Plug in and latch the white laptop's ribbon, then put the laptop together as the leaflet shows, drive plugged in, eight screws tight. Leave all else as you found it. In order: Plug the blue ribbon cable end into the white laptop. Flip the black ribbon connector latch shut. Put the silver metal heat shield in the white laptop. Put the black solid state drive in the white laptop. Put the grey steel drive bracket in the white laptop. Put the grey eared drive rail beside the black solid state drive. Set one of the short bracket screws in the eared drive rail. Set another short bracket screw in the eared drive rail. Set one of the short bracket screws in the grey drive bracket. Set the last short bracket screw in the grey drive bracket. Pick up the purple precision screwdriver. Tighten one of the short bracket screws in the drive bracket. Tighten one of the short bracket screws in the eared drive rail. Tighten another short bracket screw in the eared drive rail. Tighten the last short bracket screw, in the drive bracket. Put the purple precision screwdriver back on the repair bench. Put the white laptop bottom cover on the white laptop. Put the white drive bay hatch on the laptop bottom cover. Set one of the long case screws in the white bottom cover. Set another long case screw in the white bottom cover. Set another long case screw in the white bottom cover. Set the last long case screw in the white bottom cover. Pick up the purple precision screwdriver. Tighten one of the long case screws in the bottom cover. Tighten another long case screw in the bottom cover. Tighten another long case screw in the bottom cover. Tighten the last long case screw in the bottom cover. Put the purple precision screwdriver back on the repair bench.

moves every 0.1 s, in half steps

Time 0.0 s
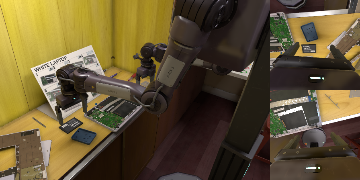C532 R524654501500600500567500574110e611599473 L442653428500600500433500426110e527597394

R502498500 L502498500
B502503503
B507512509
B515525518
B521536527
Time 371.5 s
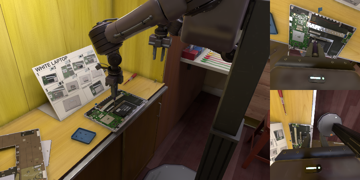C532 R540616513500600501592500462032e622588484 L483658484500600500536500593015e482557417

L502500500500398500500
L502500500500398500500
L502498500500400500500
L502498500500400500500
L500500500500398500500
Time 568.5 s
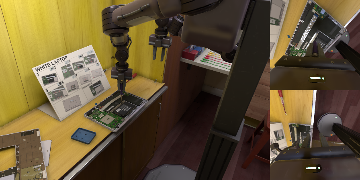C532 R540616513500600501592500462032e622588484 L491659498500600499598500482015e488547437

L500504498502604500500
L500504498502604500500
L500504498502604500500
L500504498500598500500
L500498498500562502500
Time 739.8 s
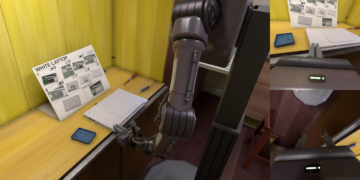C532 R579674518497599517402500482060e637573557 L487678444436520574575500566003e537595362

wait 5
L502502498
L502500498
hold
hold
L502502498
hold
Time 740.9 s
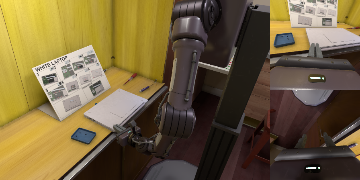C532 R579674518497599517402500482060e637573557 L487678444436520574576500566003e536595362

L502504498
hold
hold
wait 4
L502502498
L500500498
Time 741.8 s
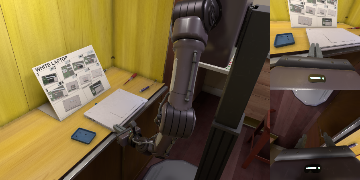C532 R579674518497599517402500482060e637573557 L487678444436520574575500566003e536595362

hold
hold
L500502500
hold
L500504500
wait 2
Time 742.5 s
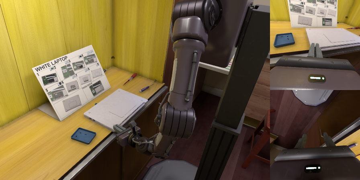C532 R579674518497599517402500482060e637573557 L487678444436520574576500566003e536595362

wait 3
L500502498
hold
L500500498
hold
hold
L500502498
hold
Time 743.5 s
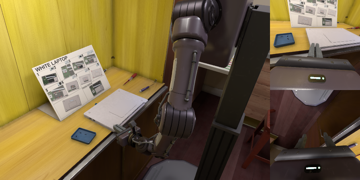C532 R579674518497599517402500482060e637573557 L487678444436520574576500565003e536595362

L500504498
hold
hold
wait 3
L502502498
hold
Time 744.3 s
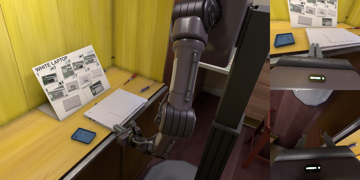C532 R579674518497599517402500482060e637573557 L487678444436520574576500566003e536595362

L502500500
hold
hold
L502502500
hold
L502504500
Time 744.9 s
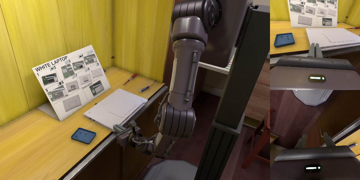C532 R579674518497599517402500482060e637573557 L487678444436520574575500566003e536595362

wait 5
L502504500500500498505
hold
hold
hold
hold
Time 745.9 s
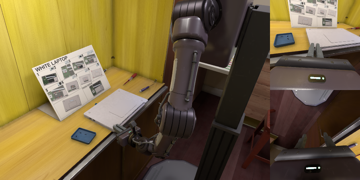C532 R579674518497599517402500482060e637573557 L487678444436520574575500566007e537595363

hold
hold
hold
L507494492
L510484488
L510478488
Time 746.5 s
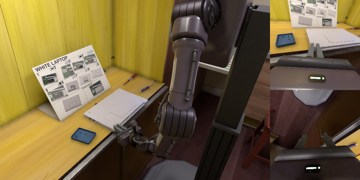C532 R579674518497599517402500482060e637573557 L488676443436521574575500566007e536593360

L508482490
L505490495
hold
hold
hold
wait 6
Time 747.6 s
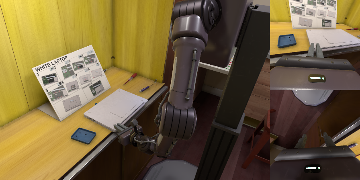C532 R579674518497599517402500482060e637573557 L488674442436521574575499566007e536592358

L498504502
L495510507
L494510509
L495508507
L497506503
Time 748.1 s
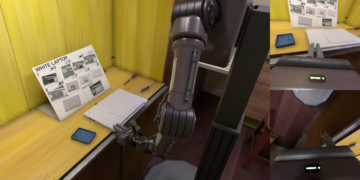C532 R579674518497599517402500482060e637573557 L487676444436521574575499566007e536594361

L498506500
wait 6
L502500500500500500497
hold
hold
hold
hold
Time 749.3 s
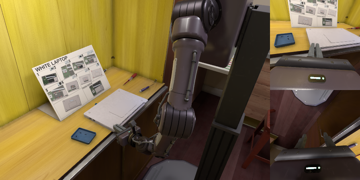C532 R579674518497599517402500482060e637573557 L487677444436521574575499566003e536594362

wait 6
L502498500
hold
L504496499
hold
L503498497
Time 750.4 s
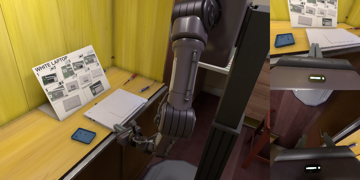C532 R579674518497599517402500482060e637573557 L487677444436521574575499566003e536594361

hold
L503498495
hold
L503500495500500502509
L502500498
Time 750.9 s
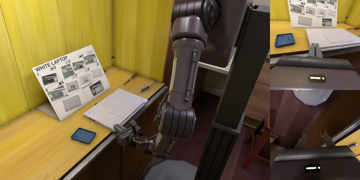C532 R579674518497599517402500482060e637573557 L487677444436520574575500566003e536594361

hold
hold
hold
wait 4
L502498498
hold
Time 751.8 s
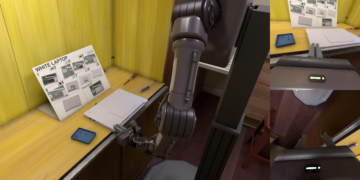C532 R579674518497599517402500482060e637573557 L487677444436520574575500566003e536594361

L502498500
hold
hold
hold
L502502498
hold
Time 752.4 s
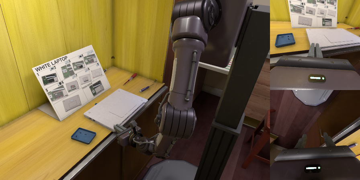C532 R579674518497599517402500482060e637573557 L487677444436520574575500566003e537594361

hold
L500500500
hold
L502500500
L502500500
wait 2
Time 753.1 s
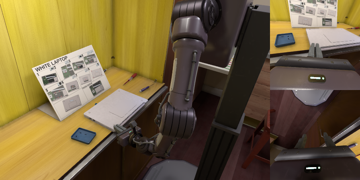C532 R579674518497599517402500482060e637573557 L487677444436520574575500566003e537594362

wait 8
L502500500
L502502500
hold
hold
hold
hold
hold
L500500500500500500510
L500500500500500500505
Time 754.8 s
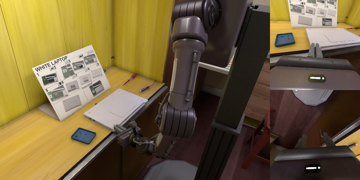C532 R579674518497599517402500482060e637573557 L487678444436520574575500566003e537595362

hold
hold
L502498498500500500497
L502498498
hold
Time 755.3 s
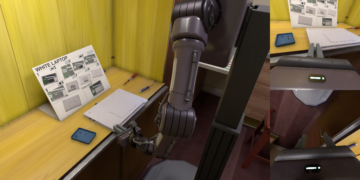C532 R579674518497599517402500482060e637573557 L487678444436520574575500566010e537595362

hold
L502498500500500500497
hold
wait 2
L502500498500500500505
hold
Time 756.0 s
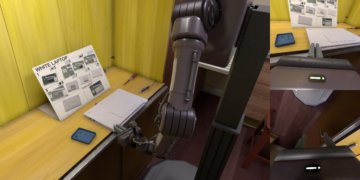C532 R579674518497599517402500482060e637573557 L487678444436520574575500566004e537594362

hold
hold
L505488495
L508478490
L510478488
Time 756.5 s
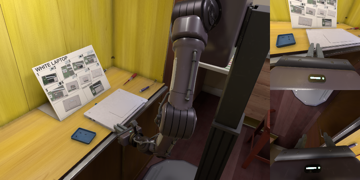C532 R579674518497599517402500482060e637573557 L488676443436521574575500566008e536593360

L508484488
L505490493
hold
hold
hold
hold
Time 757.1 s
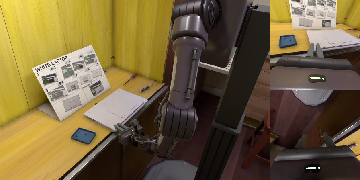C532 R579674518497599517402500482060e637573557 L489673441436521574575500566008e536591357

hold
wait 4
L496486499502498491500
L489476498508496478500
L472482496515488454500
L458492495522478432500
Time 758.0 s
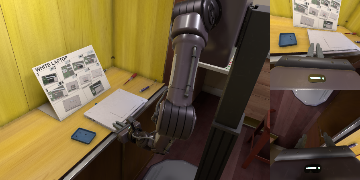C532 R579674518497599517402500482060e637573557 L486670441437528572571482569008e532586353

L454500495528470420500
L456504497529464416500
L460506496527458416500
L464506495525452417500
L468506495522446420500
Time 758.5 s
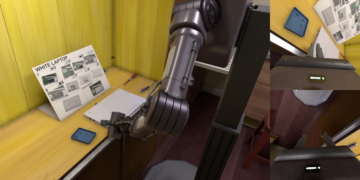C532 R579674518497599517402500482060e637573557 L474672440446557562507430571008e524577348

L468506495519442424500
L468506495517436427500
L470506492514432430500
L470504492510428432500e496524521
L470504492509424437500
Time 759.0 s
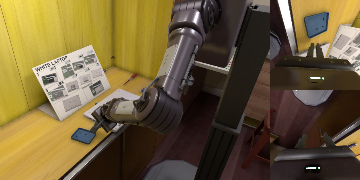C532 R579674518497599517402500482060e637573557 L464673439462582543425445538008e521577350

L472504492504420442500
L472506494500418445500
L468504495497414449500
L468504493492414453500
L466506493489414457500
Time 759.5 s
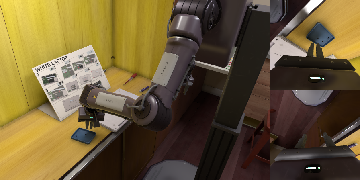C532 R579674518497599517402500482060e637573557 L456674437479595522405486473008e518592367

L466510493486414464500
L470516494484426473500
L477520497485440479500
L489522498489460488500
L499520496493478495500
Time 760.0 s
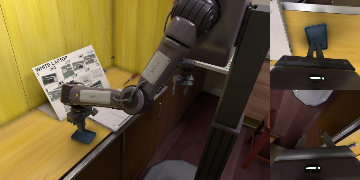C532 R579674518497599517402500482060e637573557 L447679436499600501444501417008e509597390

L503512495
L502502498500498500500
hold
hold
hold
hold
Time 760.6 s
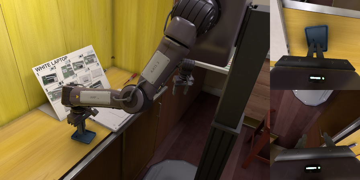C532 R579674518497599517402500482060e637573557 L447681435500600500447500415008e509598391

hold
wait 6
L502504500
L502512500
L502514500
L500510500
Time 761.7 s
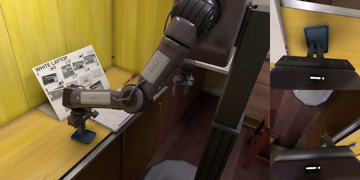C532 R579674518497599517402500482060e637573557 L447684435500600500447500415008e509598391

hold
L502500500
hold
hold
hold
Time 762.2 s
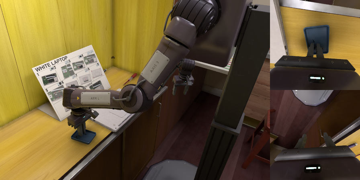C532 R579674518497599517402500482060e637573557 L447684436500600500447500415008e509597391

hold
L502498498500500500497
hold
hold
hold
L502498500
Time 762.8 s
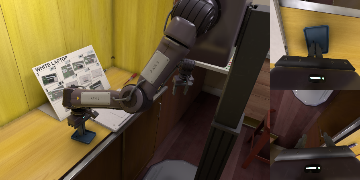C532 R579674518497599517402500482060e637573557 L447684435500600500447500415003e509597391

L502490500
L502478500
L509474492500500500496
L519476484
L523482481
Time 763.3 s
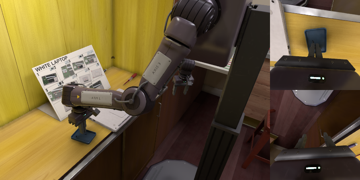C532 R579674518497599517402500482060e637573557 L450679433500600500447500415003e511598389

L521488483500502500509
L514492489
L505496495500500500500
hold
hold
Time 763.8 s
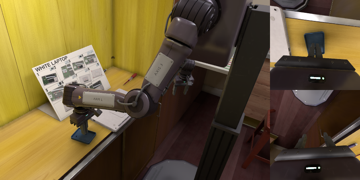C532 R579674518497599517402500482060e637573557 L452678431500600500447500415003e513599386

hold
hold
hold
hold
L502500502
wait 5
L499488504502494502500
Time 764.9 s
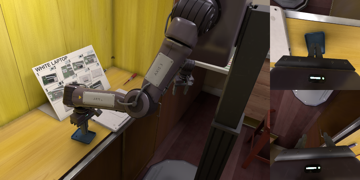C532 R579674518497599517402500482060e637573557 L452678432500600500447500415003e513599386

L494478511505486503500
L488480521514466507500
L482486528525446511500
L480492531533434511500
L480492531537428511500
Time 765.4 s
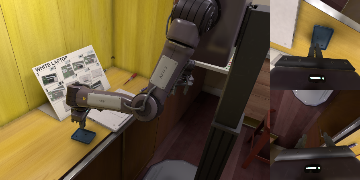C532 R579674518497599517402500482060e637573557 L448674438491598515482513403003e520602386

L480492529541428508500
L480494529544430503500
L481494527547432498500
L483494526550432493500
L485494526553436489500
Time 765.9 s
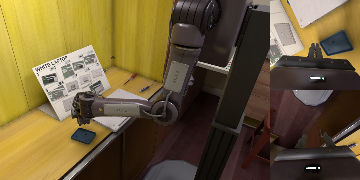C532 R579674518497599517402500482060e637573557 L443673445473588539538547421003e536607391

L485494524554440486500
L485492524556442484500
L485492526559444479500
L485492526561450477500
L487494525562454475500
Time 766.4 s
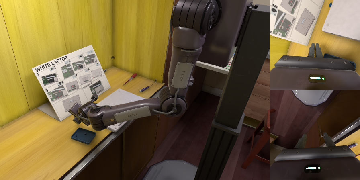C532 R579674518497599517402500482060e637573557 L438671453456564563579561493003e542609406

L487494527566458472500
L489496527567462469500
L494498528567468467500
L500502529565472468500
L505504523557480471500
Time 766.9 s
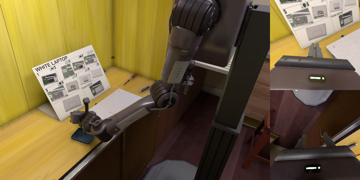C532 R579674518497599517402500482060e637573557 L435671461446534577584521550003e535608415

L510508518544486476500
L515512513524492487500
L517514511507498496500
L511508506
L504502501
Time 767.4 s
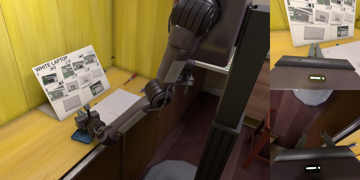C532 R579674518497599517402500482060e637573557 L438674465444523580582500558003e531607415

L502500498500500500500
hold
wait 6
L500498498
hold
hold
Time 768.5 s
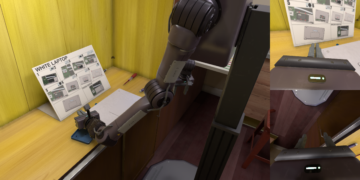C532 R579674518497599517402500482060e637573557 L438674465444523580582500558003e530607415

hold
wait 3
L512500510
L523502520
L528502527
L526502527
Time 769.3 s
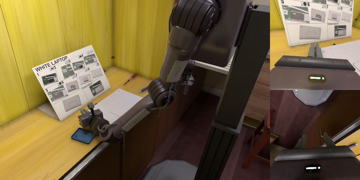C532 R579674518497599517402500482060e637573557 L443674469444523580582500558003e534607417

L519506521
L510508508
L504506501
hold
hold
hold
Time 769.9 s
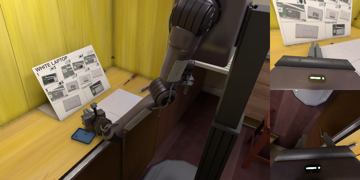C532 R579674518497599517402500482060e637573557 L445676471444523580582500558003e535607418

hold
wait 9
L502500498
L502502498
hold
L502500500
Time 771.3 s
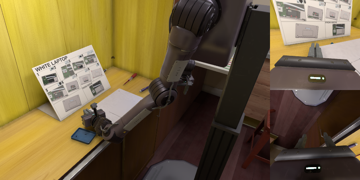C532 R579674518497599517402500482060e637573557 L445676471444523580582500558003e535607418

L502500500
hold
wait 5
L500500498
hold
L502500498
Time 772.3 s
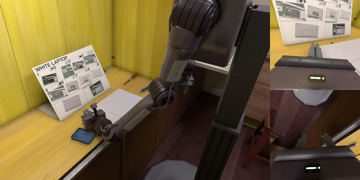C532 R579674518497599517402500482060e637573557 L445677471444523580582500558003e534607418

L502500498
hold
hold
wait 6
L502500498
hold
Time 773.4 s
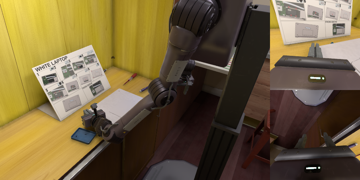C532 R579674518497599517402500482060e637573557 L445677471444523580582500558003e534607418

hold
hold
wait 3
L500500498
hold
L502500500
